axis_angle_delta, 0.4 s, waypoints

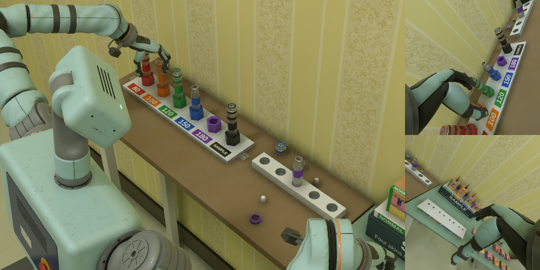R 316 -470 330, 0 0 -100, 100 0 0, 81, tips 13 -10 103, 18 89 104, 3 90 105. L 456 428 149, 0 -3 -100, -95 31 -1, 52, tips 13 -7 104, 20 -72 105, 6 -72 105. Base. Camera -212 -875 1237, 39 63 -67, 82 -57 -5

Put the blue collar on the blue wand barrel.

right position: 0.1 0.0 0.0
left position: -8.9 10.3 -7.6; rotation: 0.31 -0.02 -0.95 3.5; gripper: 5.3; thumb: 0.0 0.1 0.0; index: 0.0 0.0 0.0
base: 0.0 0.0 0.0
